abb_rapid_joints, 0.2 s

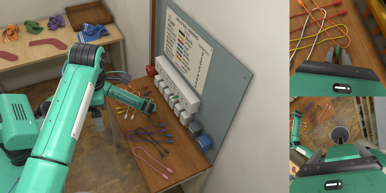R joints 160 13 -103 80 -24 107 -111, 348 6 1533, 0 0 -100, 0 -100 0, 110. L joints 49 58 -70 86 34 -86 112, 597 562 828, 13 60 -79, 98 -21 -1, 27. Torso joints 690. Base. Camera 417 -467 2110, 10 66 -74, 99 -16 -1
T_ROB_R: MoveAbsJ [159.8,12.8,-103.2,79.6,-23.6,106.6,-111.1], vmax, fine, tool0;
T_ROB_R: g_MoveTo 110.0;
T_ROB_L: MoveAbsJ [49.4,58.2,-70.3,86.3,33.7,-85.9,111.6], vmax, fine, tool0;
T_ROB_L: g_MoveTo 27.5;
Set_torso [690.3];
Set_base [0.0,0.0,0.0];

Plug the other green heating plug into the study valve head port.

T_ROB_R: MoveAbsJ [159.9,12.9,-103.2,79.7,-23.6,106.6,-111.1], vmax, fine, tool0;
T_ROB_L: MoveAbsJ [48.4,57.5,-70.3,84.3,33.1,-84.3,111.8], vmax, fine, tool0;
Set_base [0.1,0.0,0.0];
